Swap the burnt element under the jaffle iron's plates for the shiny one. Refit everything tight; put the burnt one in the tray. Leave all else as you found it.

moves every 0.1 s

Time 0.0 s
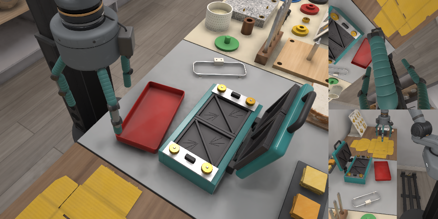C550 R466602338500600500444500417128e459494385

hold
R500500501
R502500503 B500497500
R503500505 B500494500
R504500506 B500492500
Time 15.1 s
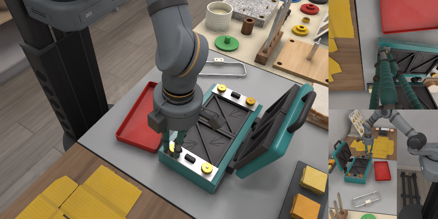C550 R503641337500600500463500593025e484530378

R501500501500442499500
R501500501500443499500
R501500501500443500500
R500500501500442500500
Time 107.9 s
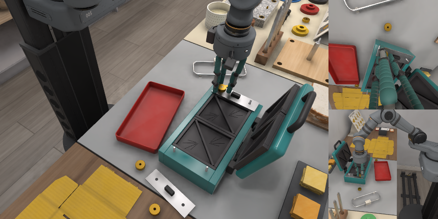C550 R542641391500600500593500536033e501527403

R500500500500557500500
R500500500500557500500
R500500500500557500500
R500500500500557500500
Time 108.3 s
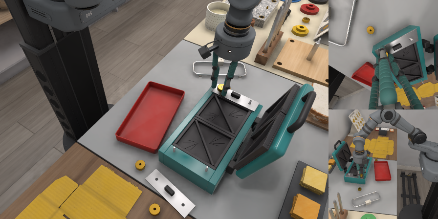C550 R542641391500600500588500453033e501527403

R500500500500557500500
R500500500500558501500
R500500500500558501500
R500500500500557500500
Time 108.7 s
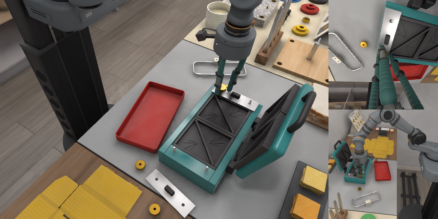C550 R542641391500600500521500402033e502526404

R500500500500557499500
R500500500500557500500e498501499
R501500500500558500500
R500500499500558500500
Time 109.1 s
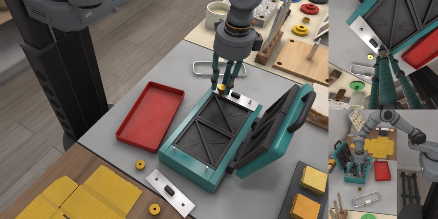C550 R542641391500600500439500421033e502526404

R500500500500557500500
R500500501500557500500
R500500500500557500500
R500500499500557500500
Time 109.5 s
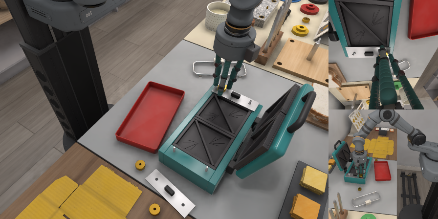C550 R542641391500600500400500494033e504525404

R500500500500557500500
R500499500500557500500
R500499500500554500486
R500500500500534500500
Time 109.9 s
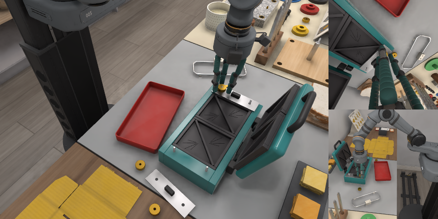C550 R542641391500600500426500567032e504524405

hold
hold
hold
hold
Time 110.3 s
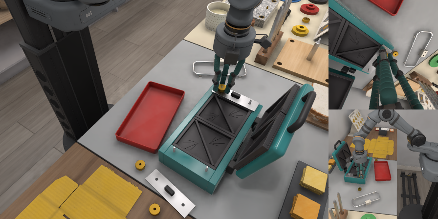C550 R542641391500600500429500570026e505524405

hold
R500500500500500500490
R500500500500496500500
R500500500500476500500
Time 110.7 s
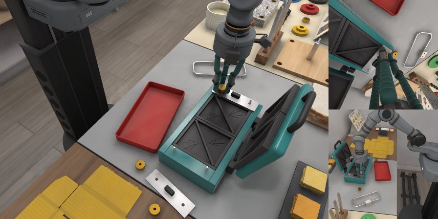C550 R542641391500600500424500565025e505524405

R500500500500455500500
R500500500500445500500
R500500501500443500500
R500500501500443500500
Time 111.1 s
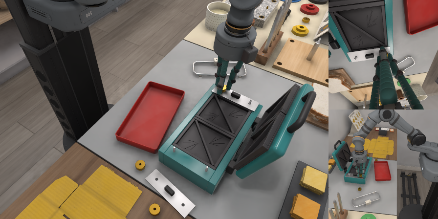C550 R542641391500600500401500490025e504525405

R500500501500442499500
R500500501500442499500
R499500501500443500500
R499500501500443500500
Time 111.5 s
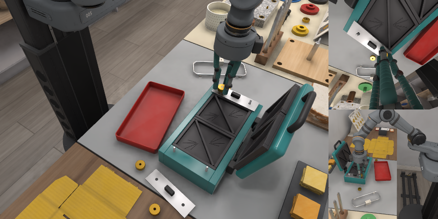C550 R543641391500600500443500418025e503526404

R499500501500443500500
R499500501500443500500
R499500501500443500500
R499500501500442500500
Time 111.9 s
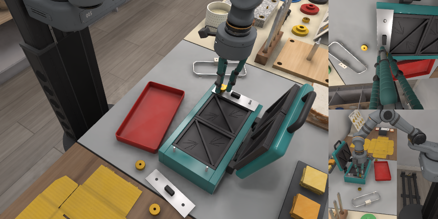C550 R543641391500600500526500403025e502526404

R499500501500442499500
R499500501500443499500
R499500500500443500500
R499500500500443500500
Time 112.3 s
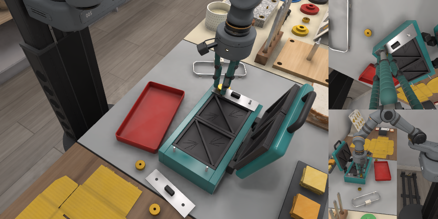C550 R543641391500600500590500457025e502527404

R499500500500443500500
R499500500500442500500
R499500500500442500500
R499500500500443500500
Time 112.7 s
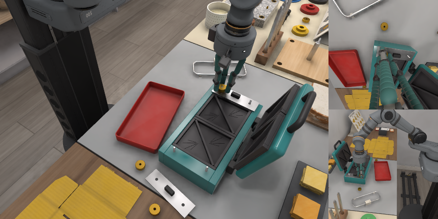C550 R543641391500600500591500541025e501527403

R499500500500447500500
R499500500500467500500
R499500500500488500500
hold
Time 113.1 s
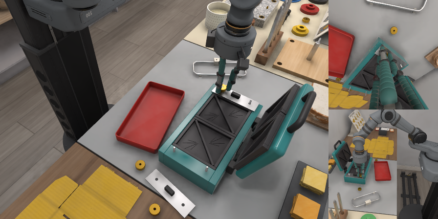C550 R542641391500600500568500574025e501528403

hold
R499500500500501500510
R499500500500501500508
hold
